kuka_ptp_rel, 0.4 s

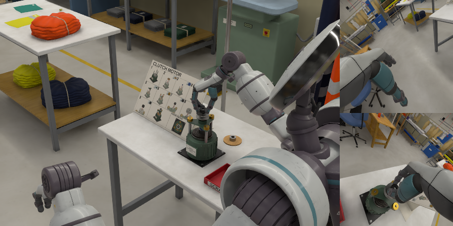R joints 63 32 -1 90 52 -97 -27, 792 -394 1003, -1 -1 -100, 81 59 -1, 12, tips 41 42 151, 33 83 155, 7 66 151. L joints 40 39 11 121 41 -99 11, 636 434 1001, 0 0 -100, -100 0 0, 119, tips 21 13 152, 30 -130 154, 6 -130 154. Torso joints 469. Base. Camera -319 856 1924, 63 -60 -49, -69 -73 0

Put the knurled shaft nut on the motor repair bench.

R: PTP_REL {A1 0.52, A2 0.15, A3 -0.21, A4 -0.83, A5 0.68, A6 -0.26, A7 -1.34}
R: GRIP(2.6)
R: SET_thumb({thumb_x 7.2, thumb_y 0.3, thumb_z 0.3})
R: SET_index({index_x 0.2, index_y 2.5, index_z 0.8})
R: SET_middle({middle_x -0.3, middle_y -2.1, middle_z -0.7})
L: PTP_REL {A1 0.23, A2 -0.04, A3 -0.37, A4 -0.05, A5 -0.20, A6 -0.08, A7 0.13}
SET_base({forward -0.1, left 0.1, turn_left 0.06})
